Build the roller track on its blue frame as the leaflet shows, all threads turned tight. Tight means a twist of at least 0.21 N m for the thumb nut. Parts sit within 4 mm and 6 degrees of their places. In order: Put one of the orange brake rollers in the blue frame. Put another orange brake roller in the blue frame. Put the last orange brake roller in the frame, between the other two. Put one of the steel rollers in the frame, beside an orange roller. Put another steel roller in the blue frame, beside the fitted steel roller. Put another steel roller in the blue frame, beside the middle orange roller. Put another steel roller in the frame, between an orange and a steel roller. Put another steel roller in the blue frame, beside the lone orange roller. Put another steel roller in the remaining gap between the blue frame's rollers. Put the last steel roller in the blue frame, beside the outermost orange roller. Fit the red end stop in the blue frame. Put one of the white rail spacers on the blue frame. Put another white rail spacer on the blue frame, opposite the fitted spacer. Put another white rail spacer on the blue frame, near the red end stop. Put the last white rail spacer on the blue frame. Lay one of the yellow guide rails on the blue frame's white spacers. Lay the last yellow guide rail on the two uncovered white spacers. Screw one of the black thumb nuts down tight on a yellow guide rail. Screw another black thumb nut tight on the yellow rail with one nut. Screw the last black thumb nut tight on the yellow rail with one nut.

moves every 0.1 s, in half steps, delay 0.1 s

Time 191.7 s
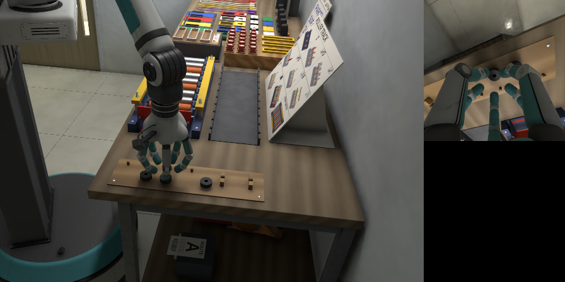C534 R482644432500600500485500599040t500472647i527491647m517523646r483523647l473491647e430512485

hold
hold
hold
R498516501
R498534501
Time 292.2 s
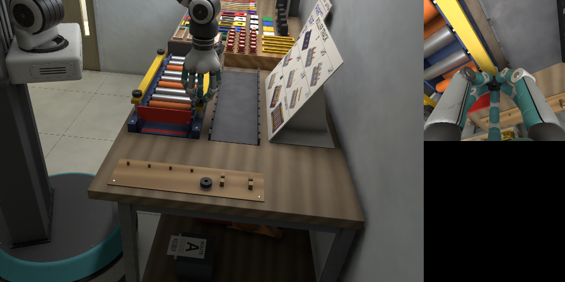C534 R500632502500600499497499400022t500481645i517494645m512515645r489516645l482493645e419512526

R497500497499608498500
R497500499499608498500
R497500499500608500500
R496500499500608500500
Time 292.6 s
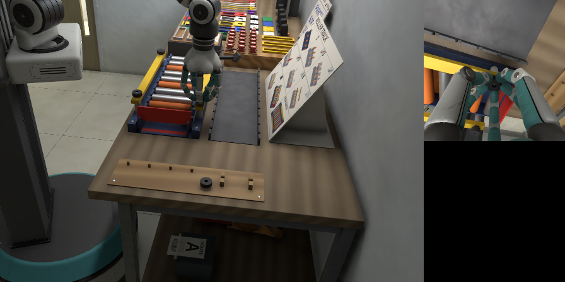C534 R500632502500600499427499432022t500481645i517494645m512515645r488516645l482493645e420512526

R496500499500608500500
R496500499499608498500
R496500501500582500500
R496500501500538500500
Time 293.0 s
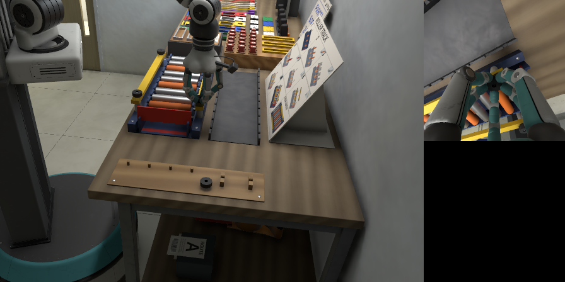C534 R500632501500600500400500503022t500481645i517494645m512515645r488516645l482493645e420512525

Rl522520481
hold
Rt500511494i482504489m479486485r515475479l522518482
Rt500505497i491502495m491492494r508487491l512508493
Rt500499500i499500500m499500500r500499500l501500500
Ri500499500m500501500r500500501l499500500
R498500501i500500499r499500500
Rt500500499i500500499m499501500r500500499l499501500
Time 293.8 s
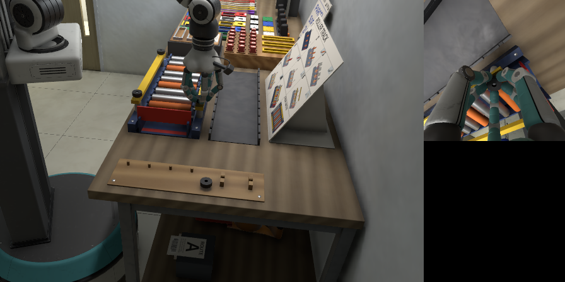C534 R500632501500600500401500512026t500479645i519494645m514516645r487518646l480492646e420512526

Rt500499500i501500500m500502500r499501500l499501500
R498500501500500500500t500497500i503499500m501503500r498502500l497500500
Rt500497500m501503500r498502500l496500500
Rt500498500l498500500
Rt500498500i503499500r499502500l498500500
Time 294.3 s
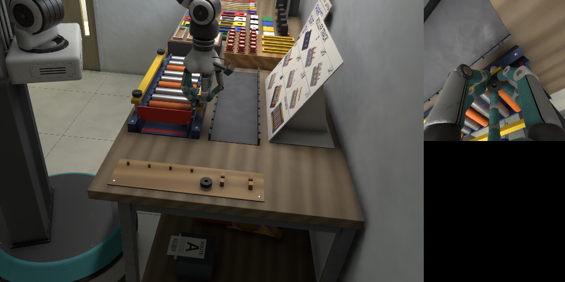C534 R500633502499600500401499512032t500476645i522493645m515519645r485519646l477492646e420512526

R497498499500472500500t500498501i503499501m501502501l498500500
R498500501500430500500t500498502i503499501m501502501r499502501l498500501
R498500501500402500500t500498502m501502501l498500501
R498500501500394500500
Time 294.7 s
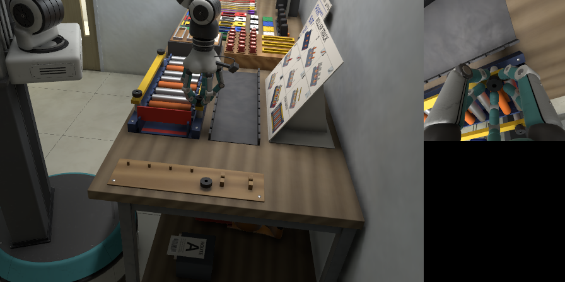C534 R500633502499600499405499469036t500474647i525492646m516521646r485521647l475492646e420512526

R497500499500392500500t500499500
R497500499500392500500
R497500499500392500500m500501500
R498500501500392500500
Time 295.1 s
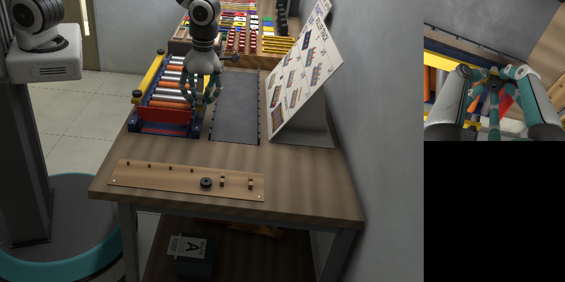C534 R500633501500600499455499411037t500473647i525492646m516521646r484521647l475492647e420512526

R498498501500392500500
R498498501501392502500
R497498499501392502500
R499500498500394500500
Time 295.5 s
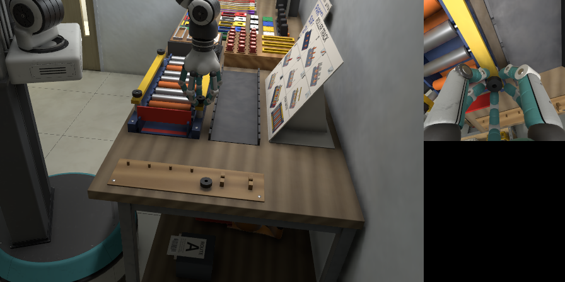C534 R500633502500600499523499403038t500473647i525492646m516522646r484522647l475492647e420512526

R500498500500394500500
R498498501500392500500
R498498501500392500500
R497498499501392502500i501500500
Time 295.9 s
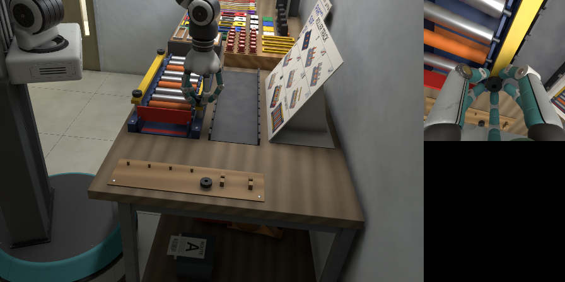C534 R500633502501600499590499457038t500473647i525492646m516522646r484522647l475492647e420512526

R497498499501392502500
R498500501500392500500
R498498501500394500500
R498498501500394500500
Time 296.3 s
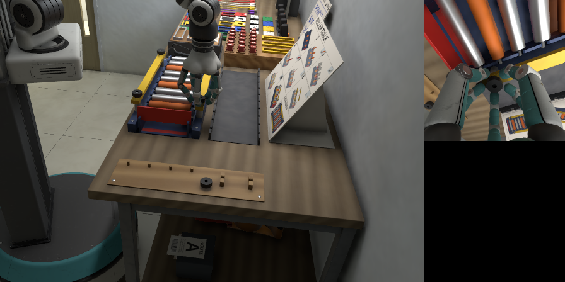C534 R500633502500600500594500534038t500473647i526492646m516522646r484522647l475492647e420512525

R497498499500392500500
R497498499500392500500
R498498501500392500500
R498498501500392500500
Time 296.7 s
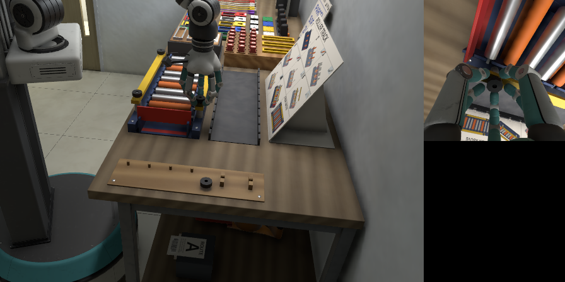C534 R500633501500600500551500586038t500473647i526492646m516522646r484522647l475492647e420512525

R500498500500392500500
R497498499500394500500
R497498499500394500500
R498498501500392500500
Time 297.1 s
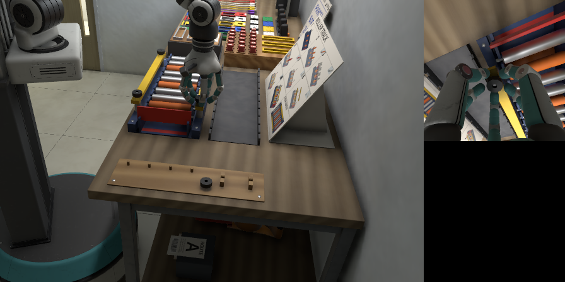C534 R500633501500600500475500597038t500473647i526492646m516522646r484522647l475492647e420512525

R498498501500392500500
R498498501500392500500
R497498499500420500500
R497498499500462500500
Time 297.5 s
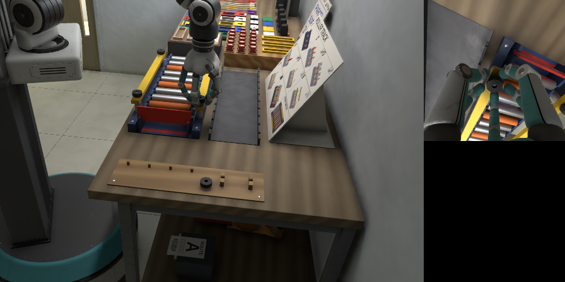C534 R500633502500600500414500551038t500473647i526492646m516522646r484522647l475492647e420512525

hold
hold
Rr500499500
Rt500504500i497501500m498498500r502497500l504501500
Rt500505500i496501500m497497500r503496500
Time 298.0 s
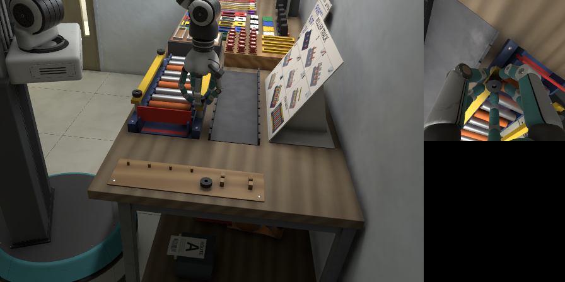C534 R500633501500600500410500544038t500473647i526492646m516522646r484521647l475492647e420512525

Rt500505500r503496500l505502500
Rt500505500i496501500m498496500r503496500l505502500
Ri496501500m498496500
Rt500500499i496501500m498496500r501500499
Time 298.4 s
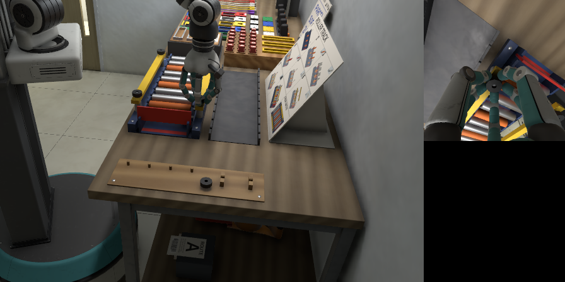C534 R500633502500600500410500544027t500479647i521493646m513518646r487518648l480494647e420512525

Rt500508496i490503495m494492495r508489493l511504494
Rt500515492i483506489m489486489r513482487l519506488
R500498500500528500500t500512494i488504492m492489492r510485491l515505491
R498498501500570500500t500510495i489504494m493490494r509486492
